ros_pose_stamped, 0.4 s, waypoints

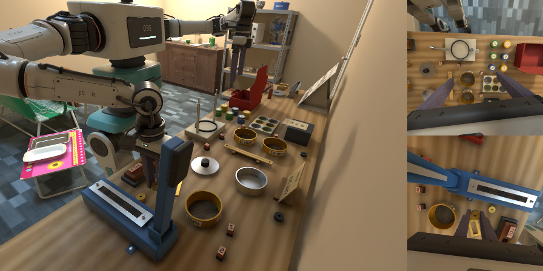R 400 -364 103, 1 0 -100, -100 8 -1, 26. L 458 224 288, 0 0 -100, 0 100 0, 128. Base. Camera 658 -700 524, -30 80 -52, 92 38 5
right_pose: {position: {x: 0.4004, y: -0.3637, z: 0.1033}, orientation: {x: -0.677, y: 0.736, z: -0.003, w: 0.003}}
right_gripper: {position: 0.0264}
left_pose: {position: {x: 0.4577, y: 0.2243, z: 0.2879}, orientation: {x: 0.000, y: -1.000, z: 0.000, w: 0.000}}
left_gripper: {position: 0.1280}
base: {forward: 0.0000, left: 0.0000, turn_left: 0.000}

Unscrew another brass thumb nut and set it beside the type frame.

right_pose: {position: {x: 0.3977, y: -0.3480, z: 0.0556}, orientation: {x: -0.640, y: 0.768, z: 0.001, w: -0.001}}
right_gripper: {position: 0.0227}
left_pose: {position: {x: 0.4578, y: 0.2242, z: 0.2879}, orientation: {x: 0.000, y: -1.000, z: 0.000, w: 0.000}}
